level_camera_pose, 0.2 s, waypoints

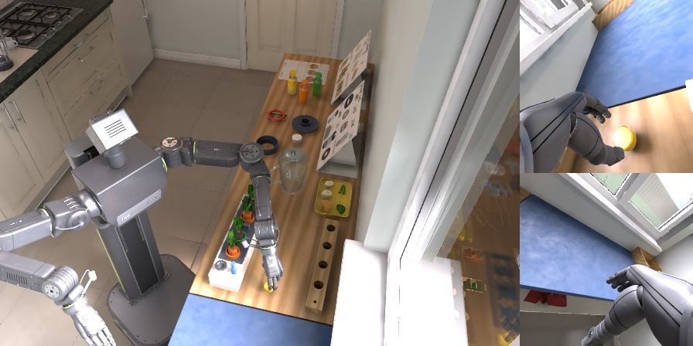R -453 1194 537, 0 100 0, 72 0 -69, 81, tips 13 -10 103, 18 89 104, 3 90 105, -11 90 102, -24 88 86. L 28 1389 822, 0 100 0, -29 0 96, 47, tips 12 -10 104, 20 -69 105, 5 -69 105, -8 -34 55, -18 -33 50. Base. Camera 2306, 0 71 70, 100 0 0
R387799384500600500572500431081t500500500i500500500m500500500r500500500l500500500 L507847455500600500471500596047t500500500i500500500m500500500r500500500l500500500 B500500500

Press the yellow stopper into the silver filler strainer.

R387798384500600500572500431081 L507854455501600500472500596041t500498500i499503500m500502500r500501500l501500499
